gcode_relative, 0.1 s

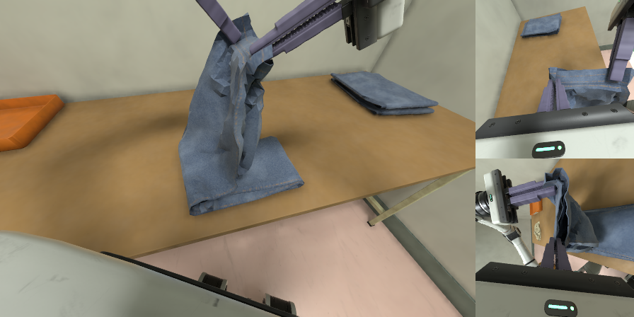R 432 61 1111, -17 82 -54, 11 -53 -84, 5. L 546 139 1113, 45 -54 -71, -82 -56 -9, 7. Base. Head 15 48. Camera 147 20 1184, 65 17 -74, 26 -97 0

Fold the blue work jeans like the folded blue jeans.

T1 G91 G1 X-9.3 Y16.8 Z8.7 A-0.4 B-0.4 C-0.8 S0.1
T2 G91 G1 X-9.7 Y16.0 Z7.7 A-0.7 B-0.6 C0.2 S6.0
